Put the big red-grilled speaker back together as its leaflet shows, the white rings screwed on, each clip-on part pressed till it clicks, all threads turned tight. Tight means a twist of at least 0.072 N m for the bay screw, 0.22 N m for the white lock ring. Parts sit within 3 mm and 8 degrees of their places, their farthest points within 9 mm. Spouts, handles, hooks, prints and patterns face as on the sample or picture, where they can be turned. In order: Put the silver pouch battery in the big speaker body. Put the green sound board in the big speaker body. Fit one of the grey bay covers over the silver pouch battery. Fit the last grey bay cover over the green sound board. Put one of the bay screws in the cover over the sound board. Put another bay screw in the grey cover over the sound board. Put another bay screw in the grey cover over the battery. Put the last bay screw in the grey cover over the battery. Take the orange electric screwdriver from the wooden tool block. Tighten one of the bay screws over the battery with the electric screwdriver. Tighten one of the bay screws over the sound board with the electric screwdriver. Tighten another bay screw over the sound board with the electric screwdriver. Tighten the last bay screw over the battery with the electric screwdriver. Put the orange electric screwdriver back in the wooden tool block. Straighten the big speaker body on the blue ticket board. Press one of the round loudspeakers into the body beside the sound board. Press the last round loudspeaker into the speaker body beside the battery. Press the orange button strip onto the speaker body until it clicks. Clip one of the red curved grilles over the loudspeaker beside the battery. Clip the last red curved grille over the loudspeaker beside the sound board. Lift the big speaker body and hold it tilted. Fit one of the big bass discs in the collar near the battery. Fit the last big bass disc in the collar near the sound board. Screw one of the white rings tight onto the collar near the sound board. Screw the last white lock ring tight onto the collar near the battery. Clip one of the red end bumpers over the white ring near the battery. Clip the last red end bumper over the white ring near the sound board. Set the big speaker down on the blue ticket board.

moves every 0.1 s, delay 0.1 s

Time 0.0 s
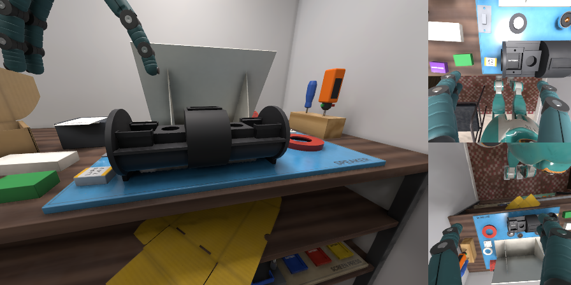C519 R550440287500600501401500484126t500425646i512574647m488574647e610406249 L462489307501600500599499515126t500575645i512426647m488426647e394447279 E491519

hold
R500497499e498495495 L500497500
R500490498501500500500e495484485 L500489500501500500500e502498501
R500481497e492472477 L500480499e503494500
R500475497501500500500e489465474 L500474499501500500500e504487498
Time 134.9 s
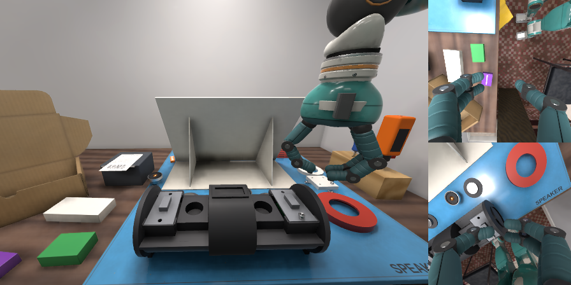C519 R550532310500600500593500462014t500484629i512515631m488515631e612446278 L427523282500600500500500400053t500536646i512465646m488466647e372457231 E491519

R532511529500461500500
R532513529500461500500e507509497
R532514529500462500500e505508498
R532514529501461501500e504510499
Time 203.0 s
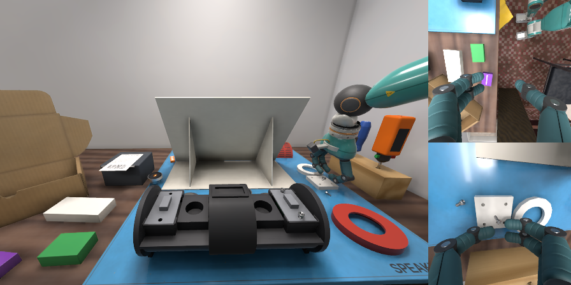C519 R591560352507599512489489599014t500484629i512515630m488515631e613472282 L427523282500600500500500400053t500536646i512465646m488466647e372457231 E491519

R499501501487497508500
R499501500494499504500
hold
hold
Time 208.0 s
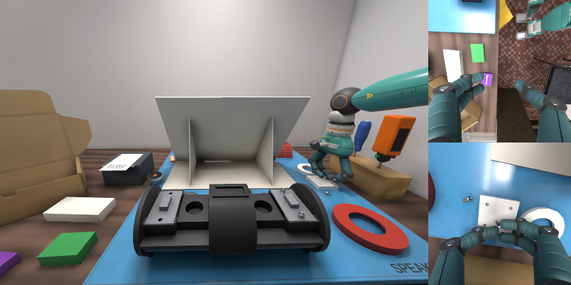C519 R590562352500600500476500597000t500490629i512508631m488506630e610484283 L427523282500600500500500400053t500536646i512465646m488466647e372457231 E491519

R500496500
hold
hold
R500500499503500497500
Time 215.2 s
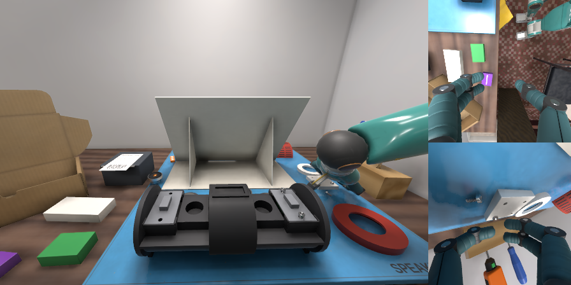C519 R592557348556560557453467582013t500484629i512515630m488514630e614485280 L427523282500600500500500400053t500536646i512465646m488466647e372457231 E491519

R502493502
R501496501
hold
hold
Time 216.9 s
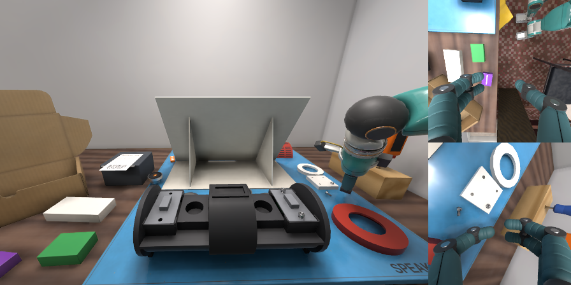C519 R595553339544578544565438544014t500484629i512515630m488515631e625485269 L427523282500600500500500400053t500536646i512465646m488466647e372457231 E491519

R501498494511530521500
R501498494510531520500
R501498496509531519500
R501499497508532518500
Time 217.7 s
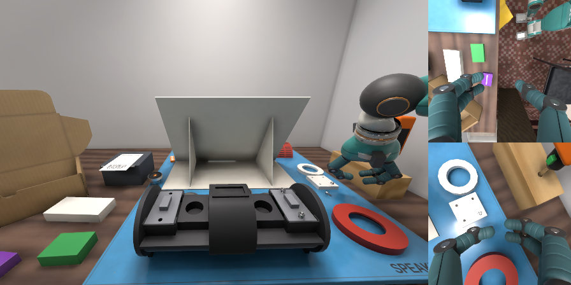C519 R595552335531590530585488449014t500484629i512515630m488515631e628489264 L427523282500600500500500400053t500536646i512465646m488466647e372457231 E491519

R499501503505534516500
R499501504505534515500
R498502505504535514500
R497503505503535513500
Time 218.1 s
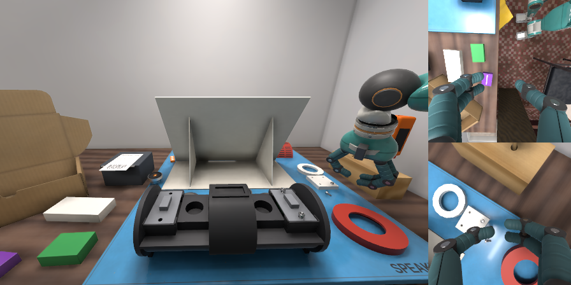C519 R594553337523595522547509412014t500484629i512515630m488515631e626493264 L427523282500600500500500400053t500536646i512465646m488466647e372457231 E491519

R497503506502535512500
R497503508502536511500
R497503509501536511500
R496503509501536510500e487514507
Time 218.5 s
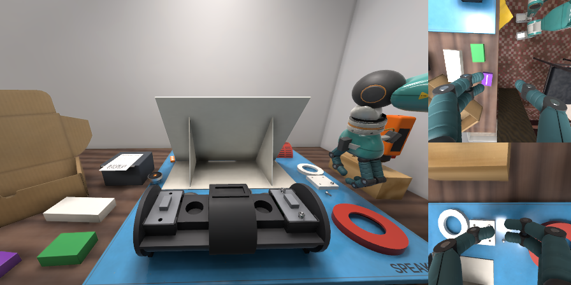C519 R593554340515598514493516402014t500484629i512515630m488515631e622498267 L427523282500600500500500400053t500536646i512465646m488466647e372457231 E491519

R496503509500537509500
R497504509499537509500
R497504510498537508500
R496503510498537507500
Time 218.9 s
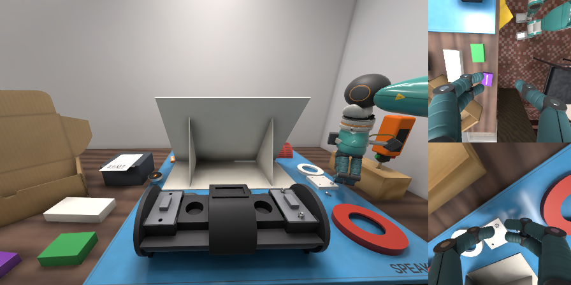C519 R591556344507600506439510421014t500484629i512515630m488515631e616503271 L427523282500600500500500400053t500536646i512465646m488466647e372457231 E491519

R496503509497535506500
R497503508497532505500
R498502506498524504500
R499501503498515502500
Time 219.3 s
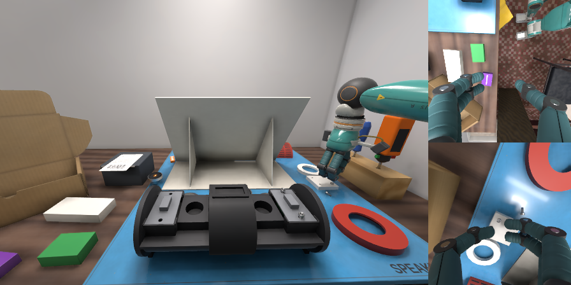C519 R590557347500600500409501458014t500484629i512515630m488515631e610504275 L427523282500600500500500400053t500536646i512465646m488466647e372457231 E491519

R499501501499507501500
hold
hold
hold
R502504500
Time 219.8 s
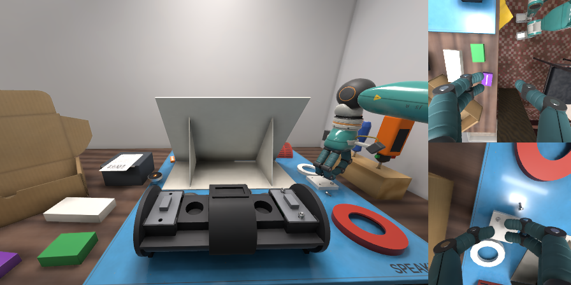C519 R589558347499600500407499463014t500484629i512515630m488515631e610505276 L427523282500600500500500400053t500536646i512465646m488466647e372457231 E491519

R503508501500500499500
R502510500
R500509500
R500509500
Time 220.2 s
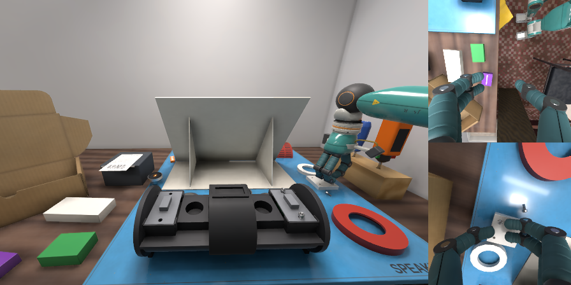C519 R590561347500600499407500463014t500484629i512515630m488515631e609506275 L427523282500600500500500400053t500536646i512465646m488466647e372457231 E491519

R500508500
hold
hold
hold
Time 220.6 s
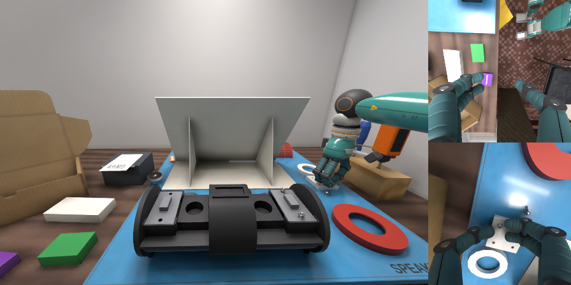C519 R590563347500600500407500463014t500484629i512515630m488515631e609506275 L427523282500600500500500400053t500536646i512465646m488466647e372457231 E491519

R500500501
R500501501
R499501500
R499502500
R500502500
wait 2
Rt500506500i500495500m500495500
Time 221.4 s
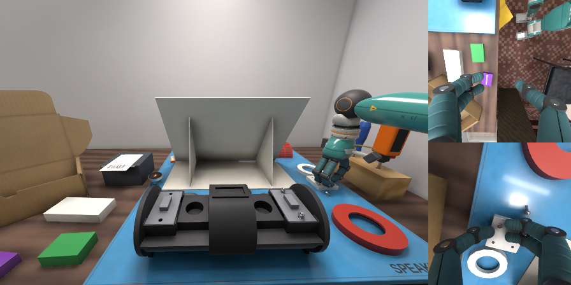C519 R590564348500600500407500463014t500484629i512515630m488515630e609507275 L427523282500600500500500400053t500536646i512465646m488466647e372457231 E491519

R500501500
Ri500495500
Rt500503500i500495500m500496500
Rt500503501m500496501
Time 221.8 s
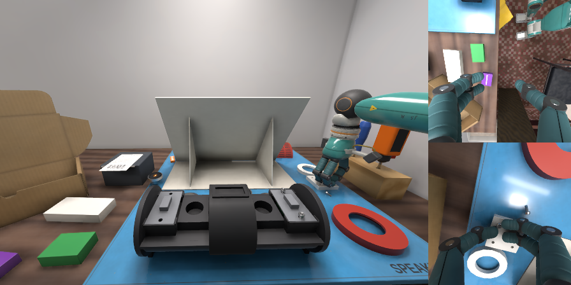C519 R590564348500600500407500463003t500489629i512510630m488510630e609507275 L427523282500600500500500400053t500536646i512465646m488466647e372457231 E491519

Rt500498500i500501500m500496500
Rm500495500
Rt500501499i500498499m500500499
Rt500504499i500496499m500500499
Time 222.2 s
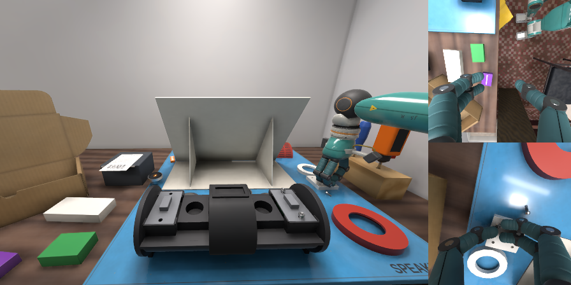C519 R590564348500600500407500463002t500489629i512510630m488505630e609507275 L427523282500600500500500400053t500536646i512465646m488466647e372457231 E491519

Rm500500499
hold
hold
R500499500
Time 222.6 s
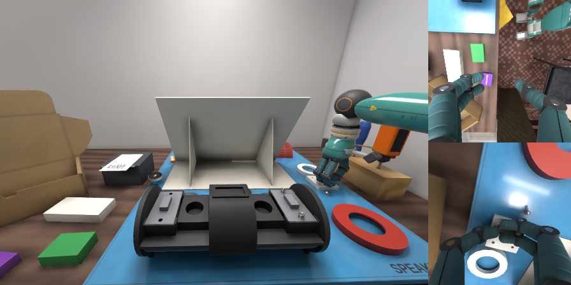C519 R590564348500600500407500463000t500491629i512509630m488506629e609507275 L427523282500600500500500400053t500536646i512465646m488466647e372457231 E491519

R500497500
R500495500
R500494500
hold
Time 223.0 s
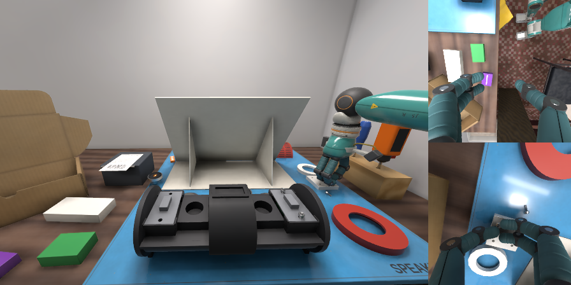C519 R590562347500600500407500463000t500491629i512509631m488506629e609506275 L427523282500600500500500400053t500536646i512465646m488466647e372457231 E491519

hold
hold
R500502500
R500504500
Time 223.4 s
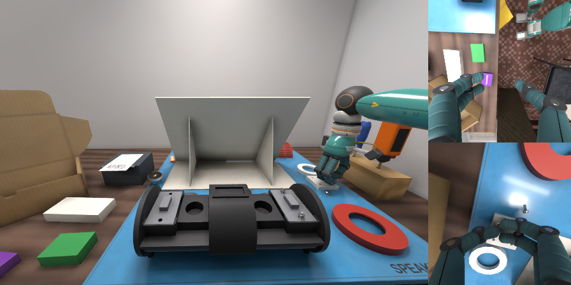C519 R590562348500600500407500463000t500491629i512509631m488506629e609506275 L427523282500600500500500400053t500536646i512465646m488466647e372457231 E491519

R500505500
R500504500
hold
hold
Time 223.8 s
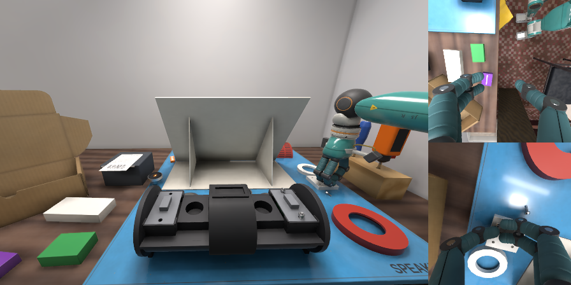C519 R590563348500600500407500463000t500491629i512509631m488506629e609506275 L427523282500600500500500400053t500536646i512465646m488466647e372457231 E491519

hold
Rt500501499i500498499
R500499500501499500500t500501500i500499500
Rt500498500i500502500m500502500
R500500500500500500500t500497500i500503500m500503500
Rt500495500i500504500m500505500
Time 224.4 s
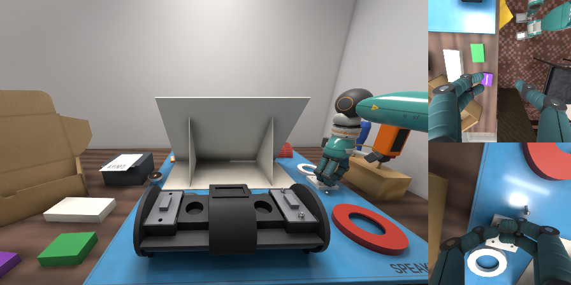C519 R590563348500600500407500462001t500490629i512510631m488506629e609506275 L427523282500600500500500400053t500536646i512465646m488466647e372457231 E491519

Rt500495500i500505500m500507501
Rt500496500m500506501
hold
Rm500503501
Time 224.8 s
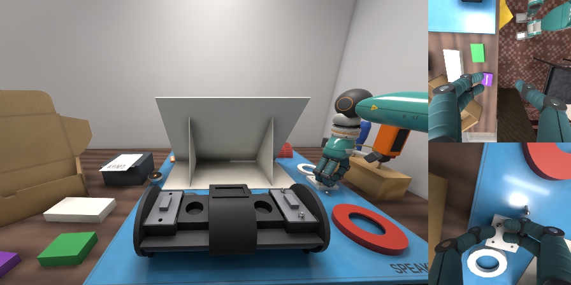C519 R590563348500600500407500463012t500485629i512515631m488513630e609506275 L427523282500600500500500400053t500536646i512465646m488466647e372457231 E491519

hold
R500501500
hold
R500502500
hold
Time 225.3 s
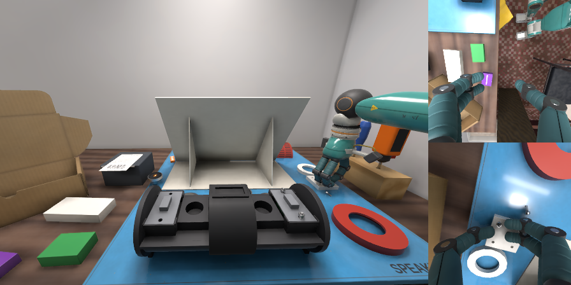C519 R590564348500600500407500463014t500484629i512515631m488515631e609506275 L427523282500600500500500400053t500536646i512465646m488466647e372457231 E491519

hold
R500500500
R501499499
hold
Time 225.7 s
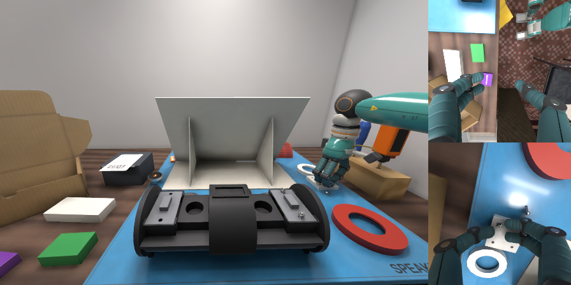C519 R590564347500600500407500463014t500484629i512515631m488515630e609506275 L427523282500600500500500400053t500536646i512465646m488466647e372457231 E491519

R501500499
hold
hold
hold
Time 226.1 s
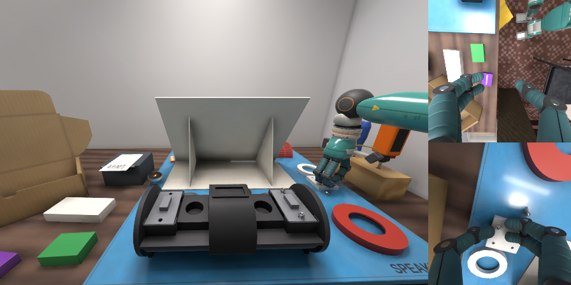C519 R590564347500600500407500463014t500484629i512515630m488515630e609507275 L427523282500600500500500400053t500536646i512465646m488466647e372457231 E491519

R500501500
hold
R500502500
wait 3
R500501500499501500500
R500501501
Rt500499501
hold
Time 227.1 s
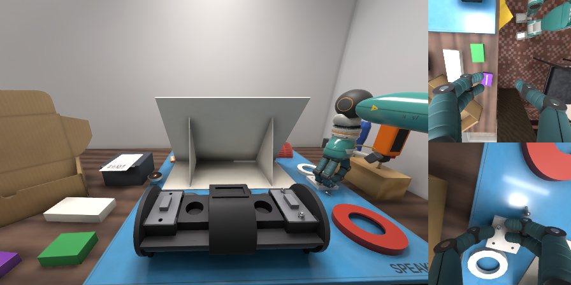C519 R590564347500600499407500463014t500484629i512515630m488515630e609506275 L427523282500600500500500400053t500536646i512465646m488466647e372457231 E491519

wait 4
Rm500500501
hold
Rt500499501
Rm500501501
hold
Rt500499501
R500500501
R499500501
R499500501
hold
hold
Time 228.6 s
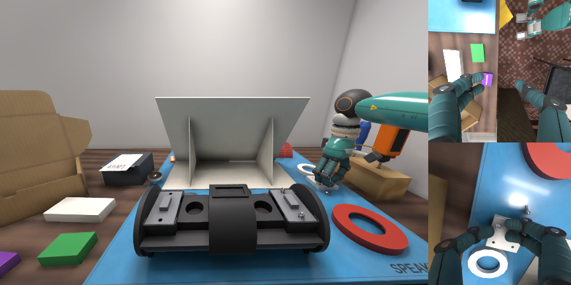C519 R590563348500600499407500463015t500483630i512515631m488515631e609506275 L427523282500600500500500400053t500536646i512465646m488466647e372457231 E491519

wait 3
R500501500
hold
hold
Rt500505500i500495500m500495500
hold
R500502500t500505500i500495500m500494500
Rt500504500i500495500m500494500
R500501500t500503500i500495500m500495500
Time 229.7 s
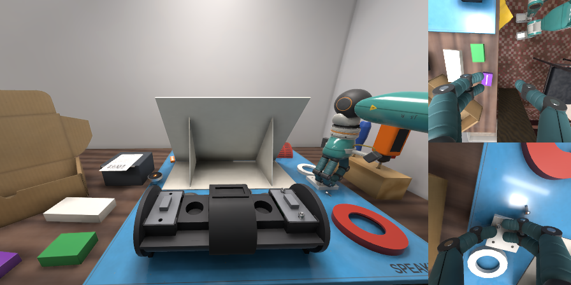C519 R590563348500600499407500463006t500488630i512511631m488511631e609506276 L427523282500600500500500400053t500536646i512465646m488466647e372457231 E491519

Rt500503500i500495500m500495500
Rt500500499i500499499m500500499
Rt500501498i500498498m500500499
Rm500500499
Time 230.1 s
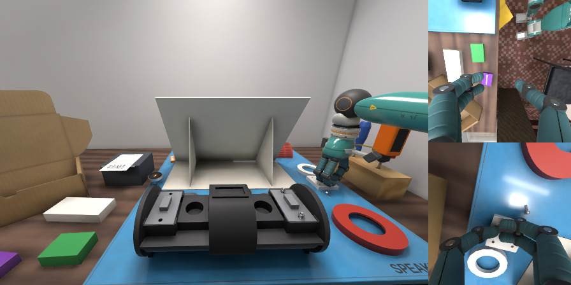C519 R590564348500600499407500463001t500489629i512508631m488506630e609506276 L427523282500600500500500400053t500536646i512465646m488466647e372457231 E491519

Rt500503498i500497498m500498499
R500500500501500500500t500503499i500497499
hold
hold
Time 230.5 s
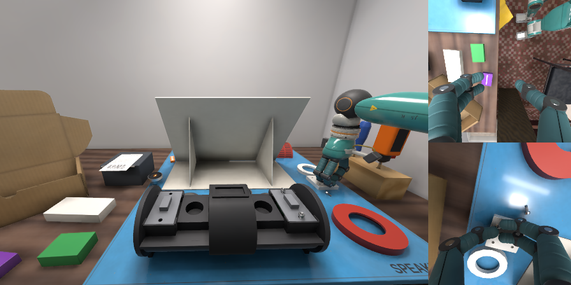C519 R590564348500600500407500463000t500490629i512508630m488505629e609506275 L427523282500600500500500400053t500536646i512465646m488466647e372457231 E491519

R500499500
R500497500
R500495500
R500495500
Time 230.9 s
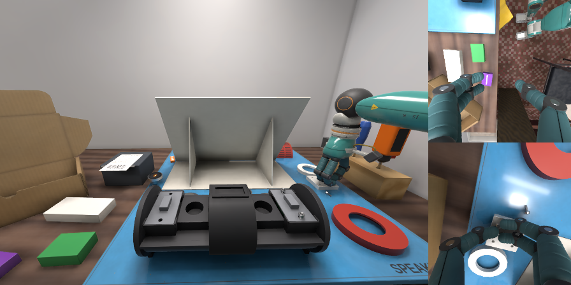C519 R590562348500600500407500463000t500490629i512508631m488505629e609506275 L427523282500600500500500400053t500536646i512465646m488466647e372457231 E491519

R500497500
hold
hold
hold
R500494500
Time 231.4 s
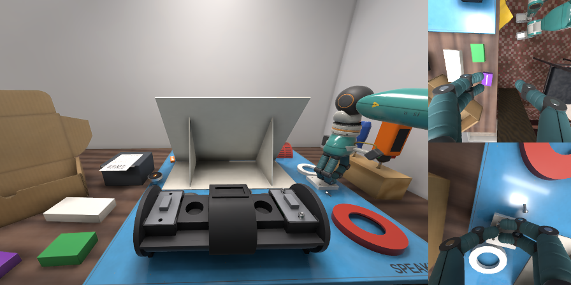C519 R590562348500600500407500463000t500490629i512508631m488505629e609506275 L427523282500600500500500400053t500536646i512465646m488466647e372457231 E491519

R500487499500499500500
R499478495500496500500
R497472488500491501500
R494470474500481501500
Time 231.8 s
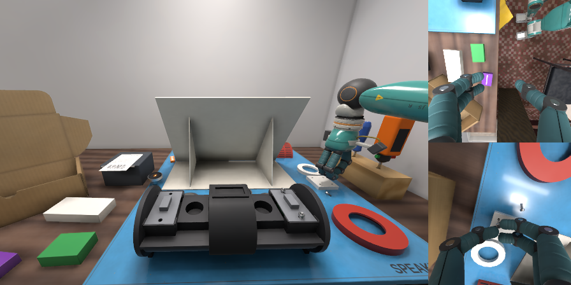C519 R589554346500600500409500459000t500490629i512508631m488505629e613502274 L427523282500600500500500400053t500536646i512465646m488466647e372457231 E491519

R491471461500472501500e530487479
R490472454501467501500e533479476
R489472451501465501500e533469475
R488471450500464501500e528467476
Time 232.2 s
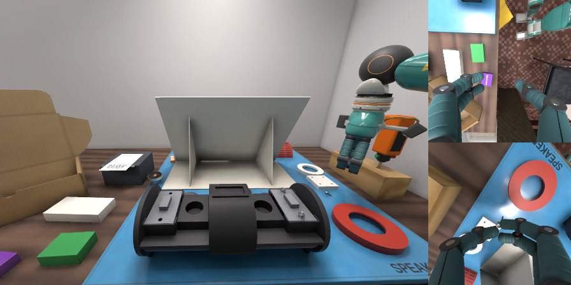C519 R585541329499600502434501425000t500490629i512508631m488505629e627493264 L427523282500600500500500400053t500536646i512465646m488466647e372457230 E491519

R487473451500464501500
R483473454501464501500
R476478459501463501500
R463486470501462501500
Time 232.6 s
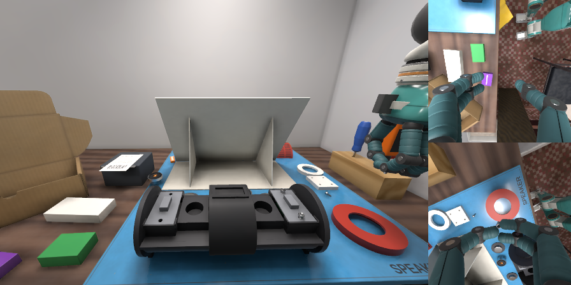C519 R580531311498600503476503403000t500490629i512508631m488505629e633485257 L427523282500600500500500400053t500536646i512465646m488466647e372458231 E491519

R452494483501462500500e483502526
R445500491501464500500i500496498e474504536
R443502494502465501500e468505539
R443503495502465501500e464505539
